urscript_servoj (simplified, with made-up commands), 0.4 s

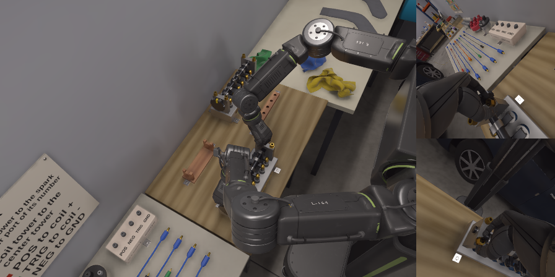R joints 90 12 -116 76 122 -74 -114, 470 -28 159, 20 -5 -98, -95 22 -21, 12, tips 13 22 105, 12 57 105, 6 37 62, -9 34 56, -18 33 50. L joints 101 37 -130 103 76 -77 149, 490 230 159, -4 -20 -98, -17 -96 21, 13, tips 13 -22 105, 12 -57 105, 6 -37 62, -8 -34 55, -18 -33 50. Torso joints 865. Base. Camera 275 560 1108, 33 -45 -83, -88 -46 -10
right: servoj([1.5714, 0.2160, -2.0163, 1.3233, 2.1246, -1.2870, -1.9875])
right: rq_move(218)
right: set_thumb([0.013, 0.022, 0.105])
right: set_index([0.012, 0.057, 0.105])
right: set_middle([0.006, 0.037, 0.062])
right: set_ring([-0.009, 0.034, 0.056])
right: set_little([-0.018, 0.033, 0.050])
left: servoj([1.7682, 0.6375, -2.2716, 1.8045, 1.3348, -1.3353, 2.6053])
left: rq_move(215)
left: set_thumb([0.013, -0.022, 0.105])
left: set_index([0.012, -0.057, 0.105])
left: set_middle([0.006, -0.037, 0.062])
left: set_ring([-0.008, -0.034, 0.055])
left: set_little([-0.018, -0.033, 0.050])
set_torso([0.865])
set_base([0.000, 0.000, 0.0000])

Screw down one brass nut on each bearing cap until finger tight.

right: servoj([1.5688, 0.2245, -2.0178, 1.3335, 2.1213, -1.2595, -1.9338])
right: rq_move(252)
right: set_thumb([0.012, 0.028, 0.105])
right: set_index([0.014, 0.048, 0.105])
right: set_middle([0.005, 0.037, 0.061])
left: servoj([1.7672, 0.6449, -2.2789, 1.8205, 1.3009, -1.3157, 2.5697])
left: rq_move(248)
left: set_thumb([0.012, -0.029, 0.105])
left: set_index([0.013, -0.049, 0.105])
left: set_ring([-0.008, -0.034, 0.056])
left: set_little([-0.017, -0.033, 0.050])
